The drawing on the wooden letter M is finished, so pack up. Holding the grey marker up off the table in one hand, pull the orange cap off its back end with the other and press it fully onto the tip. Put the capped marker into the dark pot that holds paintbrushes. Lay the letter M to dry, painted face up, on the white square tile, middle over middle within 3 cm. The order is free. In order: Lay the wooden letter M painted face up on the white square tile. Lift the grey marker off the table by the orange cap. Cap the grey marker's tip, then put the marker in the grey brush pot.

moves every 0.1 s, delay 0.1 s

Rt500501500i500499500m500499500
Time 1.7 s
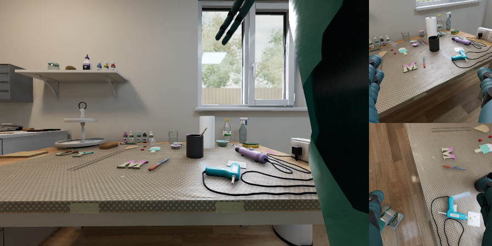C500 R528443318440576525523486596126t500425646i512574647m488574647e613454307 L441472269543519588588514454126t500575645i512426647m488426647e389497157

R498502502499501500500t500509500i500491500m500491500
R494506505498503501500t500512500i500488500m500488500
R487513509497506502500t500511499i500489499m500489499
R481519514496510502500t500508499i500496499m500496499
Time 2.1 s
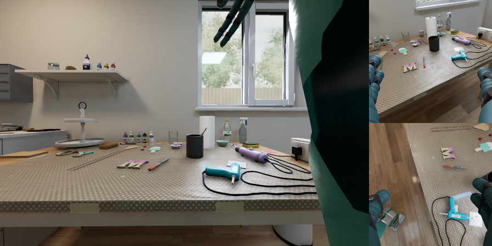C500 R526445320440576525526488596111t500435646i512563647m488563647e613454307 L441472269543519588588514454126t500575645i512426647m488426647e389497157

R475524519494513503500t500505500i500496500m500496500
R470529523493515504500t500499502i500496501m500496501
R469531524493516504500t500512502i500485501m500485501
R468532524492516504500t500501500i500498500m500498500
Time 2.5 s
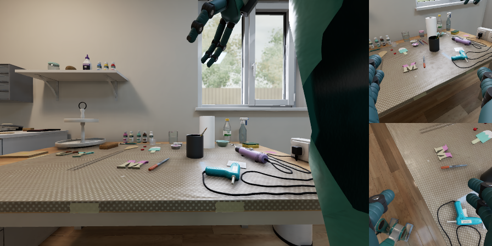C500 R514456329443576530545499589101t500440647i512557647m488557647e612451307 L441472269543519588588514454126t500575645i512426647m488426647e389497157

R467532524492516504500t500508500i500494500m500494500
R467532525492517504500t500496498i500506499m500506499e477493528
R467531525492517504500e474498532
R467531524493517505500e471501533
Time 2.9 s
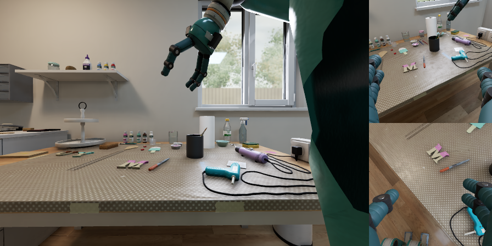C500 R500470340446577535565512575092t500445646i512554647m488554647e605447316 L441472269543519588588514454126t500575645i512426647m488426647e389497157

R467532524493517505500
R467532524493517505500
R469534524493517505500
R471535523494517506500
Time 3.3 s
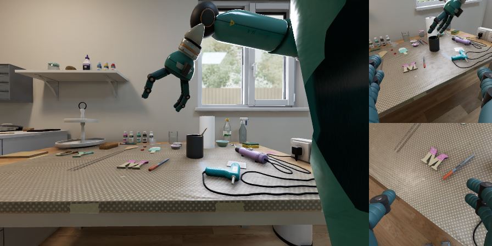C500 R486485350450578539581524554098t500442645i512557646m488557646e591449330 L441472269543519588588514454126t500575645i512426647m488426647e389497157

R474538520494517506500
R475541518494517506500
R477542517495516506500
R478543516495516507500
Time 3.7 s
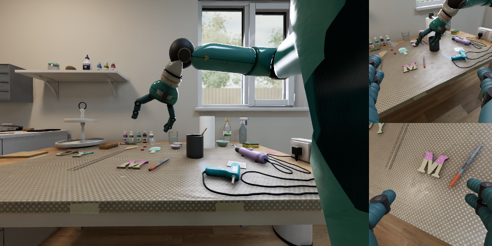C500 R474502359454577544589536530098t500442645i512557646m488557646e577457341 L441472269543519588588514454126t500575645i512426647m488426647e389497157

R480541515495516506500
R483536513495514505500e477522510
R487527510496511504500e482515506
R491518506498507503500
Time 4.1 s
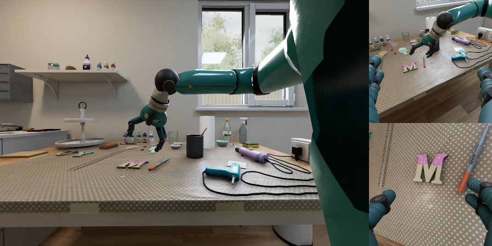C500 R466519366458577548589545507098t500442645i512557646m488557646e566468346 L441472269543519588588514454126t500575645i512426647m488426647e389497157

R495510503499504502500
R499505502
hold
R500499500
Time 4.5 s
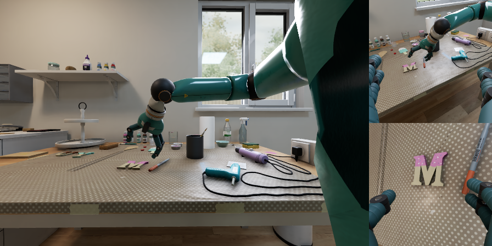C500 R464523367458577549588547501098t500442645i512557646m488557646e563472347 L441473269543519588588514454126t500575645i512426647m488426647e389497157

hold
hold
R497502503497500497500
R493506508494500494500
R488510515489500490500
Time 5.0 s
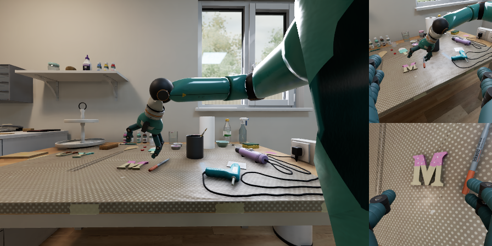C500 R464524368461579547590544500098t500442645i512557646m488557646e562472348 L441472269543519588588514454126t500575645i512426647m488426647e389497157

R483514519485501486500
R482515520484501485500
R482516520484500485500
R483516520484500486500
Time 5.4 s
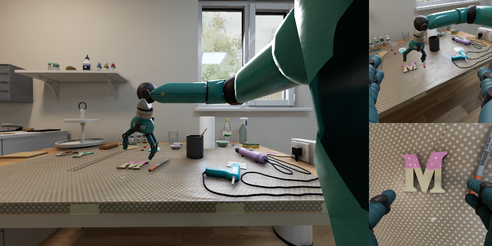C500 R457530375479594527597524492098t500442645i512557646m488557646e547476350 L441473269543519588588514454126t500575645i512426647m488426647e389497157

R485515518486501488500
R487515516488501489500
R490513514490501490500
R493511510493501493500
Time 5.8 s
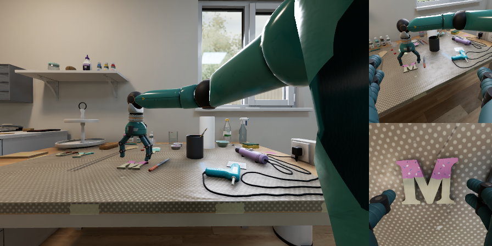C500 R451537381497600505599504488098t500442645i512557646m488557646e524479347 L441473269543519588588514454126t500575645i512426647m488426647e389497157

R497508506496500495500
R499505503
hold
hold
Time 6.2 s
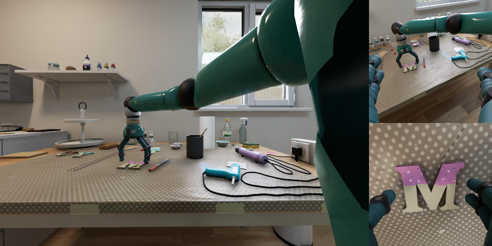C500 R450540383503600499599497488098t500442645i512557646m488557646e510480342 L441473269543519588588514454126t500575645i512426647m488426647e389497157

hold
hold
R501502499500501500500
R502504498
R501505497500501501500
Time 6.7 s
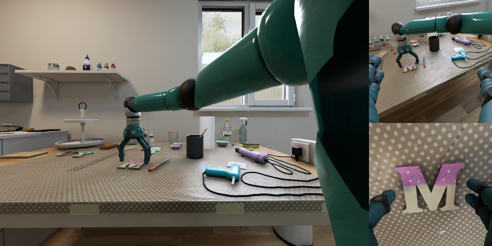C500 R450540383503600500599497488098t500442645i512557646m488557646e511481342 L441473269543519588588514454126t500575645i512426647m488426647e389497157

R500505498
R501506499
R500506500
R500506501
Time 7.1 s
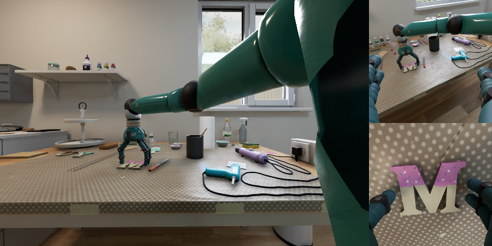C500 R450543382502600500599498487098t500442645i512557646m488557646e513482342 L441473269543519588588514454126t500575645i512426647m488426647e389497157

R500506500
R500506500
R500500500
hold
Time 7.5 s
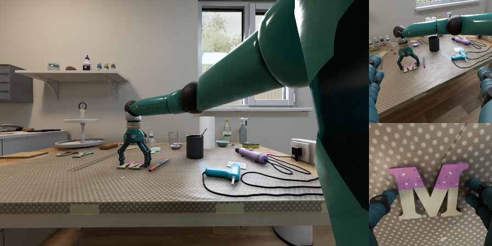C500 R450544382502600500599498487098t500442645i512557646m488557646e512483342 L441472269543519588588514454126t500575645i512426647m488426647e389497157

Rt500499500
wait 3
R500501500
R500504500
R500507500t500505500i500495500m500495500
R500508500t500512500i500487500m500487500
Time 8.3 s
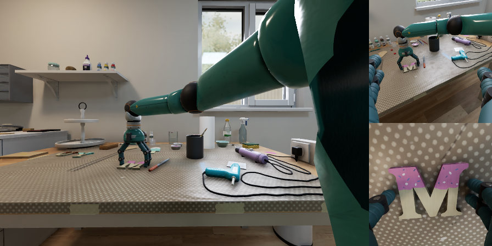C500 R450544382502600500599498487099t500442645i512557646m488557646e513483342 L441472269543519588588514454126t500575645i512426647m488426647e389497157

hold
Rt500511501i500486501m500486501
Rt500509501i500493501m500493501
Ri500494501m500494501
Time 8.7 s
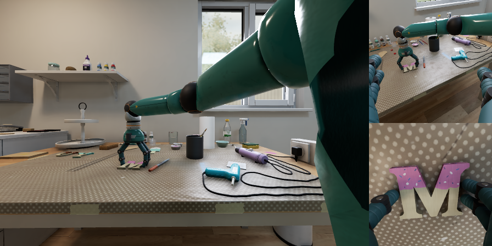C500 R450544382502600500599498487085t500448645i512549646m488549646e512483342 L441473269543519588588514454126t500575645i512426647m488426647e389497157

Rt500509500i500494500m500494500
Rt500509500
Rt500504500
Rt500499500i500499500m500499500
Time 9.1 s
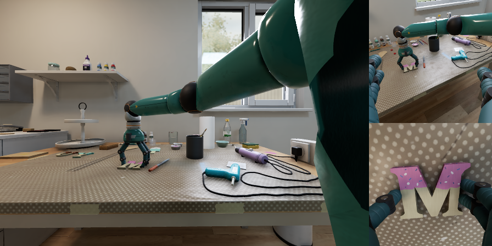C500 R450544382502600500599498487079t500451645i512547646m488547646e512483342 L441473269543519588588514454126t500575645i512426647m488426647e389497157

Rt500505501i500495501m500495501
Rt500511500i500491500m500491500
Rt500515499i500488500m500488500
hold
Rt500515499i500487500m500487500
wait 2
R502503499500502500500t500513500i500488500m500488500
R503498498500504500500t500512500i500489500m500489500
R508490493500509500500t500512500i500491500m500491500
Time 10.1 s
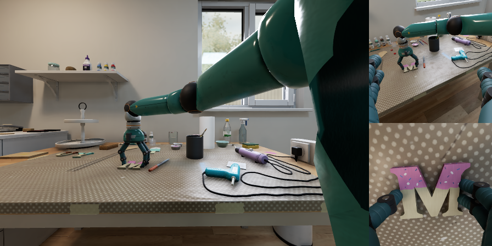C500 R450544382502600500599498486076t500452645i512545646m488545646e513483343 L441473269543519588588514454126t500575645i512426647m488426647e389497157

R514483487500516500500t500511500i500492500m500492500
R521481481500522500500
R527482476499527500500i500492500m500492500
R531484474499530500500t500510500m500493500
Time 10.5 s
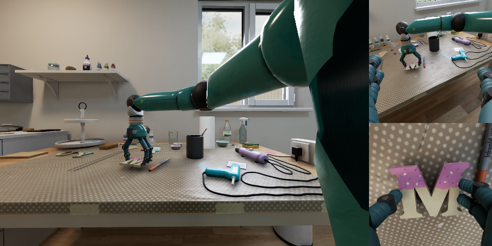C500 R456538377502600501593498464076t500452645i512545646m488545646e524480347 L441472269543519588588514454126t500575645i512426647m488426647e389497157

R534486474499532500500
R536489478500532500500
R538492484499532500500i500493500
R541495491499532500500
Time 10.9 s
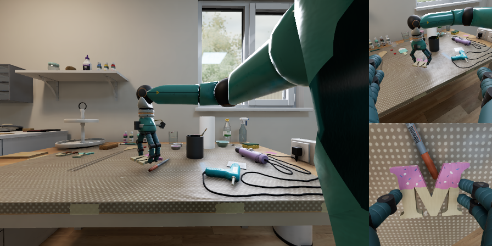C500 R470532366501600501568500426076t500452646i512545646m488545647e543477350 L441472269543519588588514454126t500575645i512426647m488426647e389497157

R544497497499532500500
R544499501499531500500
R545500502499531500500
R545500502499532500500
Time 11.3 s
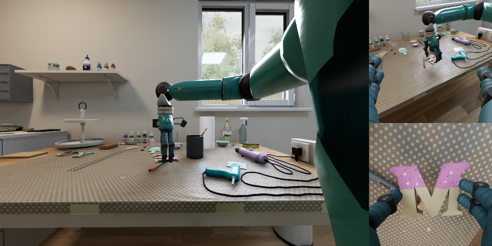C500 R489531364500600500526500404076t500452646i512545647m488545647e562472348 L441472269543519588588514454126t500575645i512426647m488426647e389497157

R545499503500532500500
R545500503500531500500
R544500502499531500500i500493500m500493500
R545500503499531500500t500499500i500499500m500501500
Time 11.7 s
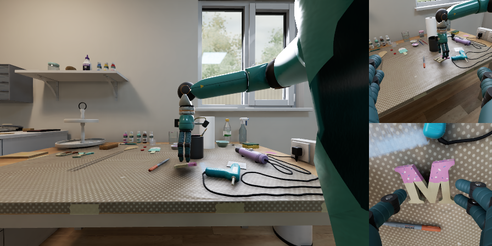C500 R509531365499600501479500402063t500460646i512540646m488540647e579463341 L441472269543519588588514454126t500575645i512426647m488426647e389497157

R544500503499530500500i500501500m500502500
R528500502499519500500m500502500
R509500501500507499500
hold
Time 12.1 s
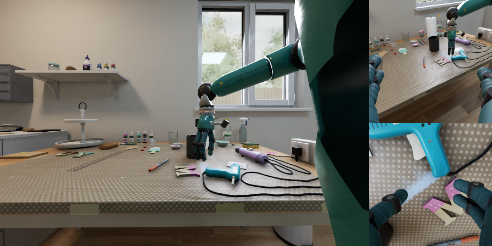C500 R526531366499600500442499418063t500459646i512539646m488540647e590453332 L441472269543519588588514454126t500575645i512426647m488426647e389497157

hold
R496501500500496500500t500498500i500502500m500502500
R492503500500491500500t500490500i500510500m500510500
R485506500500484500500t500483500i500517500m500517500
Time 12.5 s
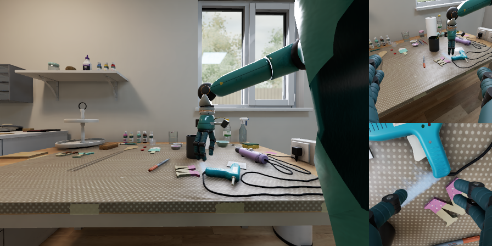C500 R525531366500600500443500418064t500459646i512540646m488540647e589453333 L441472269543519588588514454126t500575645i512426647m488426647e389497157

R478508500499477500500
R473510500499470500500
R471511500499467501500
R474512499499470501500
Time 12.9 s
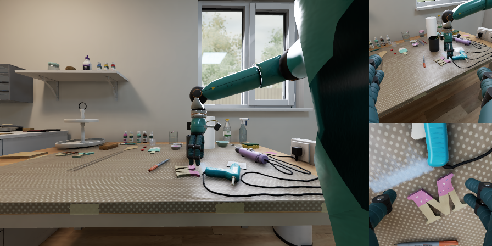C500 R516534366500600499473499404096t500443646i512556647m488556647e584460338 L441472269543519588588514454126t500575645i512426647m488426647e389497157

R480513499500475500500
R487511500500483500500
R493508500500490500500
R498504500500496500500
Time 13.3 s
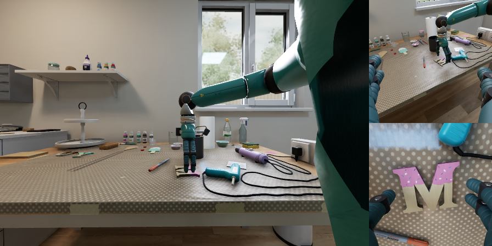C500 R507539366501600497510497401098t500442646i512556647m488557647e577468343 L441472269543519588588514454126t500575645i512426647m488426647e389497157

hold
R500500500
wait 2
R500502500
R499505500500500501500
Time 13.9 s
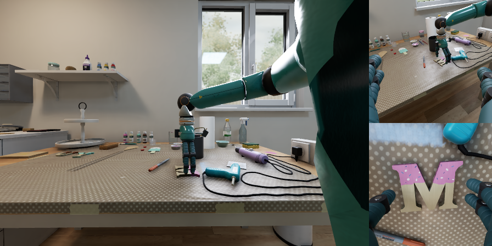C500 R507540366501600497514497401098t500442646i512556647m488557647e576469343 L441473269543519588588514454126t500575645i512426647m488426647e389497157

R499506501
R500506501
R500506500
R500506500
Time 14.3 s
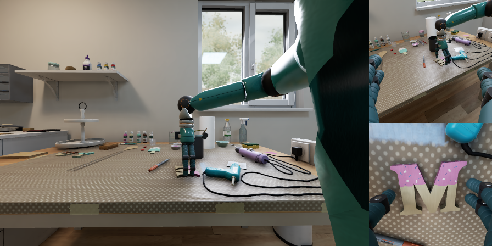C500 R506543366500600497514497401098t500442646i512556647m488557647e576470343 L441473269543519588588514454126t500575645i512426647m488426647e389497157

R500505500
R501505500
R500500500
hold
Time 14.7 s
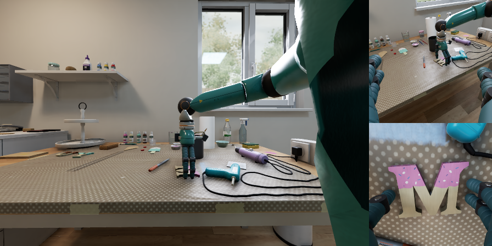C500 R506544367500600498514498401098t500442645i512556647m488557647e576470344 L441472269543519588588514454126t500575645i512426647m488426647e389497157

hold
hold
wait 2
R501504500
R501507500t500507500i500496500m500496500
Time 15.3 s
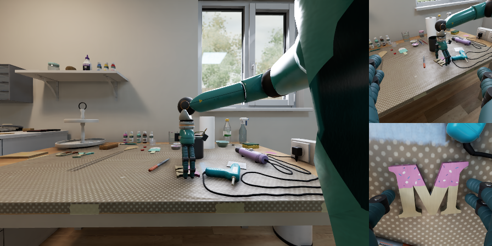C500 R506544366500600498514498401098t500442645i512556647m488557647e576470344 L441472269543519588588514454126t500575645i512426647m488426647e389497157

R501507500t500514500i500488500m500488500
R501507499i500488500m500488500
Ri500488500m500488500
Ri500494500m500495500
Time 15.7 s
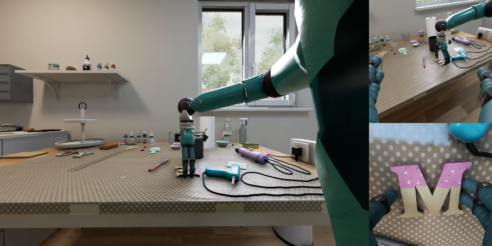C500 R506545367499600499514500401086t500446645i512549646m488548647e576470344 L441473269543519588588514454126t500575645i512426647m488426647e389497157

Rt500509500i500494500m500495500
Rt500500501i500499500m500499500
Rt500504501i500495500m500495500
Rt500510501i500491500m500491500
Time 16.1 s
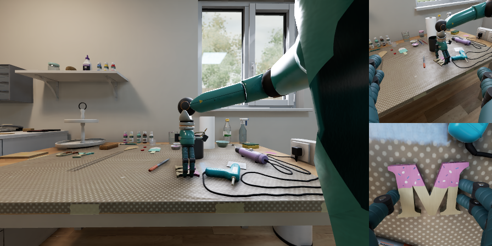C500 R506545367500600499514499401079t500449645i512545646m488544646e576470344 L441473269543519588588514454126t500575645i512426647m488426647e389497157

Rt500514500i500489500m500490499
Ri500491500
Rt500517499i500488499m500488499
hold
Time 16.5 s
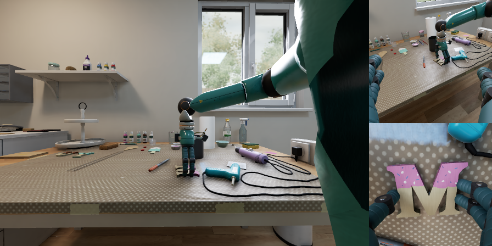C500 R506545367500600499514499401076t500449645i512542646m488541646e576470344 L441473269543519588588514454126t500575645i512426647m488426647e389497157

hold
R502501499499502500500t500515500i500489500m500489499
R503496500499504499500t500514500i500490500m500490499
R508488503499510499500t500513501i500491500m500491500
R513480506499517500500
R521478509499524500500t500512500i500492499m500492499
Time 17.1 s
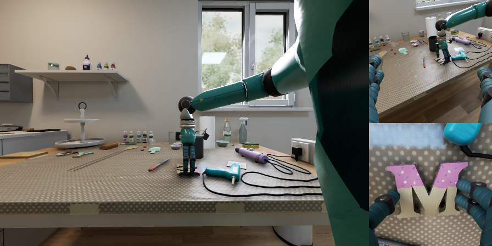C500 R508542367500600498506498400076t500449645i512542647m488541646e577469343 L441472269543519588588514454126t500575645i512426647m488426647e389497157

R527480512500529499500t500511500m500491499
R531483514500532499500
R533487514500533499500
R535491514500533499500i500492500
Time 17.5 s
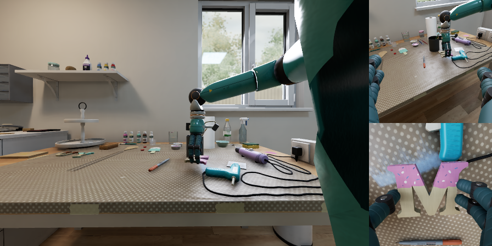C500 R519534372500600498465498406076t500449645i512543646m488542647e584461338 L441472269543519588588514454126t500575645i512426647m488426647e389497157

R536495515500533499500m500492500
R537498516500533499500
R536500515500533499500t500510500
R536502515500533499500
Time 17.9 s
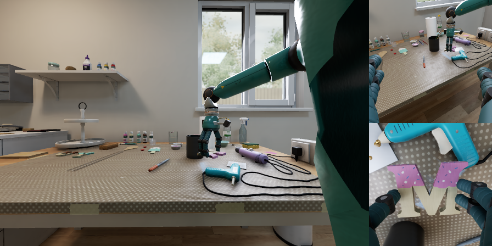C500 R535531378500600498424499435076t500450645i512543647m488542647e590453332 L441472269543519588588514454126t500575645i512426647m488426647e389497157

R536504515500533499500
R536507514500533500500
R534509514501532500500
R529511512501528499500
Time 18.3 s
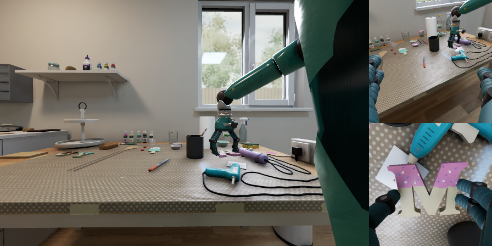C500 R551533385499600498402499480076t500449645i512543647m488542647e592449329 L441472269543519588588514454126t500575645i512426647m488426647e389497157

R523511509500523499500
R515509506500516500500
R508507503500509500500
R503504501500504499500
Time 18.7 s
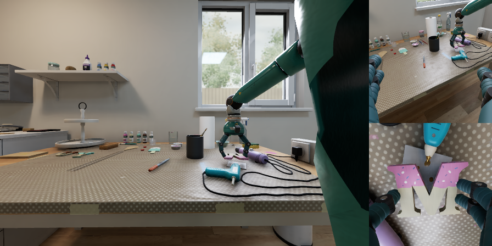C500 R561537389499600499401499515076t500449645i512543647m488542647e593448328 L441472269543519588588514454126t500575645i512426647m488426647e389497157

hold
R500500500
hold
hold
R499502498
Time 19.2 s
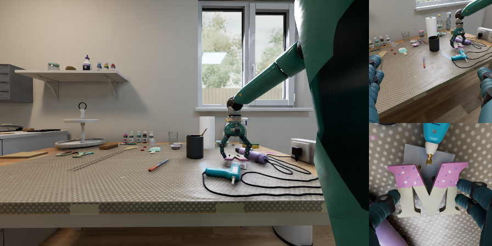C500 R562538389500600499402500519076t500449645i512543647m488542647e592449329 L441472269543519588588514454126t500575645i512426647m488426647e389497157

R499504497
R499504496500500501500
R499504496
R499504496
